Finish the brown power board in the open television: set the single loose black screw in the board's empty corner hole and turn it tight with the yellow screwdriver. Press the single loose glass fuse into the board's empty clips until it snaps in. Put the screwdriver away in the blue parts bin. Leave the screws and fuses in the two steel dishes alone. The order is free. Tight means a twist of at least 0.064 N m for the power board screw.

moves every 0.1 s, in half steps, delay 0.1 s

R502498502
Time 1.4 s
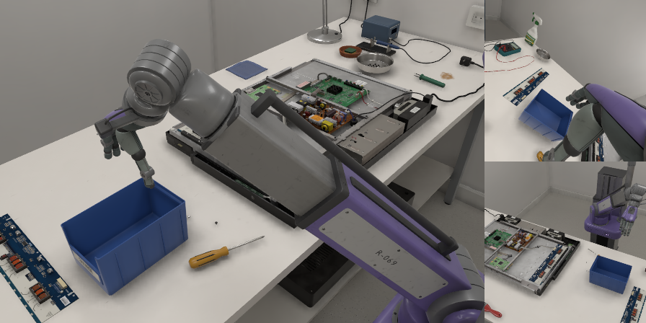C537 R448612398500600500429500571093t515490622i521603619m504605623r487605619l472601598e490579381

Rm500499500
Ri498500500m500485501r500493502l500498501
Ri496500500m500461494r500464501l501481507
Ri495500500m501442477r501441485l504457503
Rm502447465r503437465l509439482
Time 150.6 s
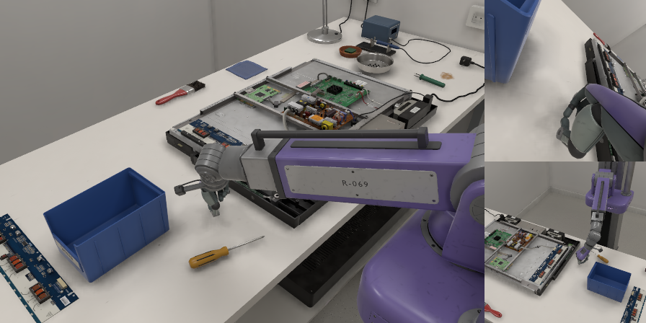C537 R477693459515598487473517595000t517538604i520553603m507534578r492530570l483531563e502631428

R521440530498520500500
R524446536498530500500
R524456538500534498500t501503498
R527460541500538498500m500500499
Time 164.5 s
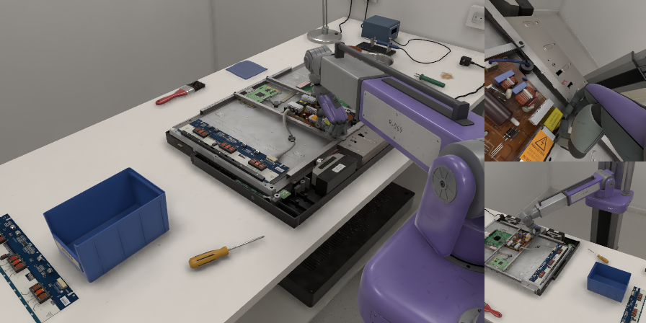C537 R560683529473596505573524436001t517533604i518562605m506536587r491532578l482532570e557624517

R500472500
R500466500
R502460498
R502458498
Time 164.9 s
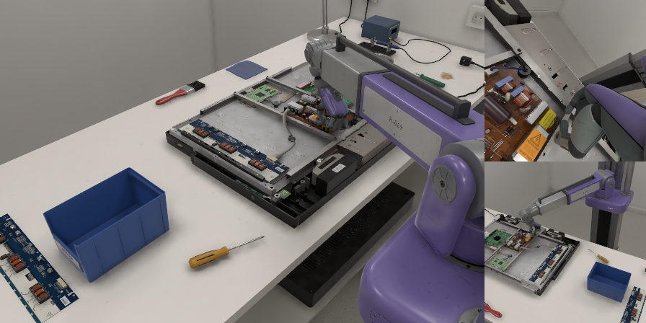C537 R560675529473596506573525436001t517533604i518562605m506536587r491532578l482532570e557619517

R500464500
R500476500
R500486500
hold
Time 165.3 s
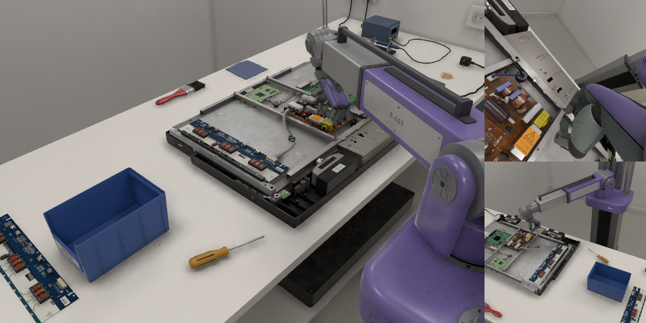C537 R560671529473596505573525436001t517533604i518562605m506536587r491532578l482532570e557614517

hold
hold
R502498498
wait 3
Rt500499501i499502502
Rt501493507i498510510
Rt502477516i497525515
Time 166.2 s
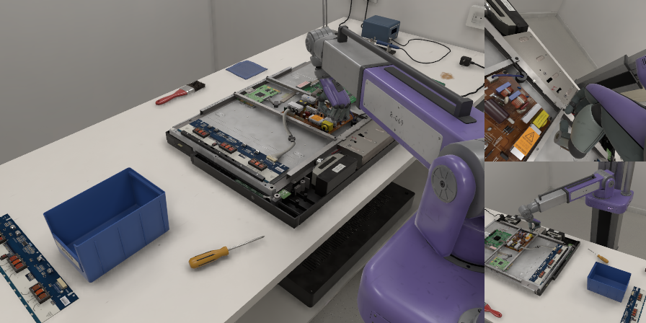C537 R560671529473596506573525436002t517533605i518563606m506536587r491532578l482532570e557614517

Rt499467516i497534512
Rt499468511i499529505
Rt498476503
Rt500487500i501508498
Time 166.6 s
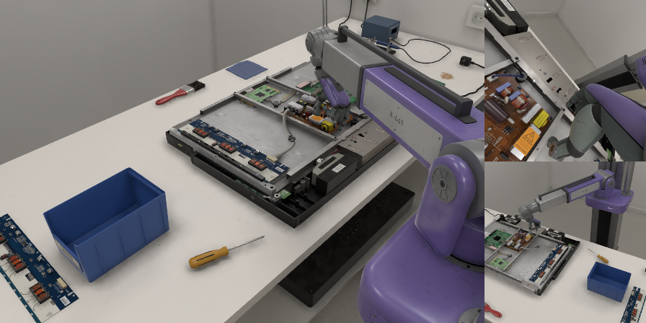C537 R560671529473596506573525436053t517499622i515598620m506536587r491532578l482532570e557614517

hold
Rt498498500
R493494495t498505500i500498501
R477488487500498500500t498509500i500494502
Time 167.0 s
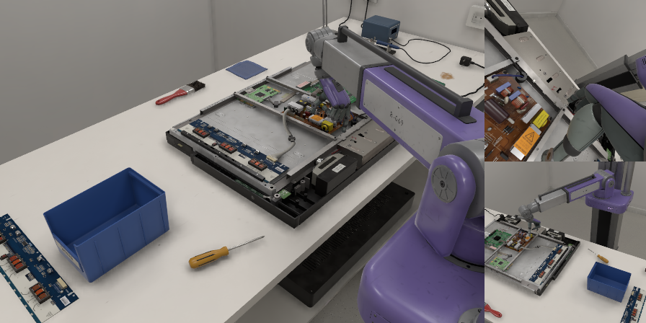C537 R560671529473596506573525436064t516490622i516603618m506536587r491532578l482532570e556613517

R463488481500490498500t499512500i499491503
R459492478498476498500t499511500i499492502
R454496475498466498500t500511500
R447500472498462498500t500511500i500494501
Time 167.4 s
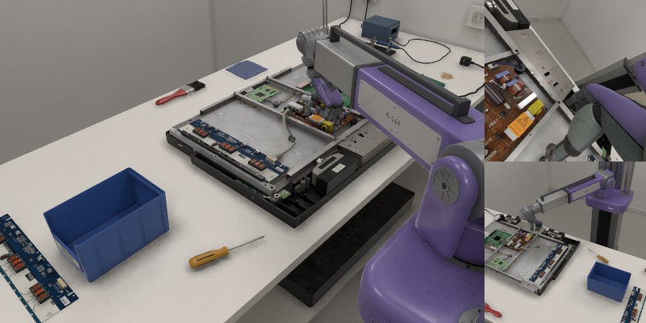C537 R552669525473596501581523446047t515503622i515594621m506536587r491532578l482532570e547612511

R440502470497462497500t500509500i500493501
R434502467497462497500t500507500i500494501
R431502464498462498500t500505500i500493501
R430502462496462499500t500504500i500492501
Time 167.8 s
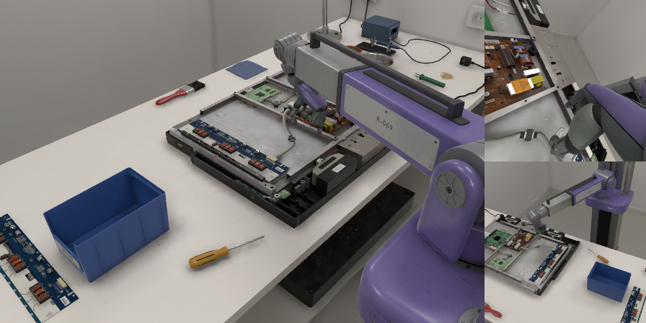C537 R539670518477597492593520470033t515514622i515587622m506536587r491532578l482532570e532613503

R434502461496462499500t500502500i500494500
R436502460498462498500t501504499i501483499m501500499r500499498l501500499
R437502456498462498500t500494500i500499500m501500500r500499500l500500501
R439500456499462496500t500497500i500499500
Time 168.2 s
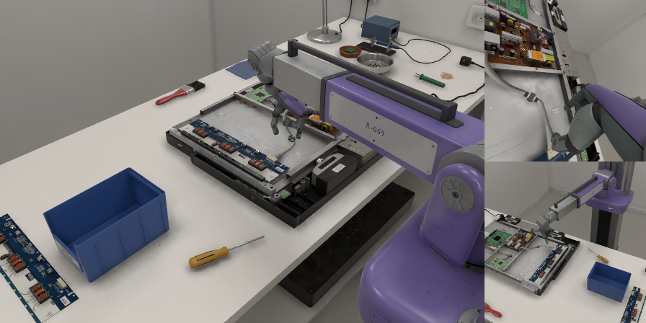C537 R524671510482597484598518497023t515518622i516574623m506536586r491531578l482532570e518614492

R441500455499462496500t499500500m500500501l500500501
R443502453500464498500t500503500
R444502450500464498500t500508499i500491500m499500500r500500499
R446502448500462498500t502524494i502474496m500499496r500499496l501500497
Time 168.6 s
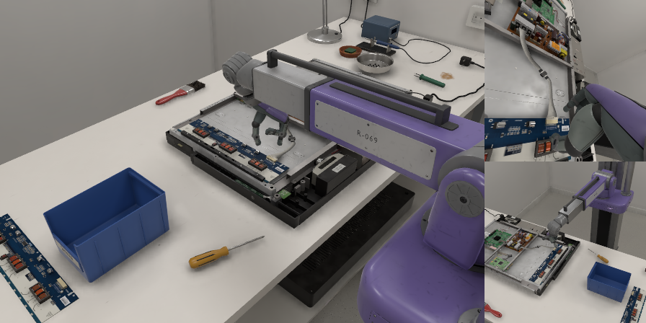C537 R510671498491597479595515528024t515517622i515576623m506536587r491531579l482532570e506615478

R446502448499462496500t500500501i500502500m500501500r500500499l501500500
R448504446499462496500t500494501m500500501
R450504445500462498500
R453502444500462498500m500500501
